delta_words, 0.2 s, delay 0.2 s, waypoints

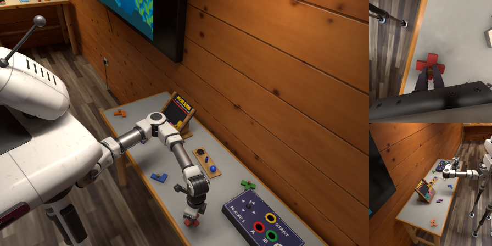R 106 955 504, 1 100 1, 38 -1 92, 12. Base. Camera 1006, 5 66 75, 100 -8 0

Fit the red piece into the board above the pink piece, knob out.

R left 10 up 35 away 31 tipaway 0 close 12 B500500500
